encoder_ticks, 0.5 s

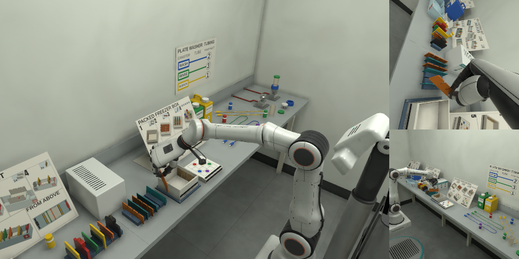R joints -2 3 104 20 46 -94, 654 91 138, 31 -19 -93, 53 85 0, 0, tips 21 57 176, 23 77 178, 9 63 90, -14 60 80, -31 59 72. Torso joints 329. Base. Camera -37 800 945, 51 -69 -50, -79 -62 4
2024,2077,3236,2274,2567,983,0,21,57,176,23,77,178,9,63,90,-14,60,80,-31,59,72,329,0,0,2048

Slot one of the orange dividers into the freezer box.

2014,1997,3331,2073,2418,1398,0,22,67,173,24,68,174,9,63,89,-14,60,80,-30,59,73,329,0,0,2048
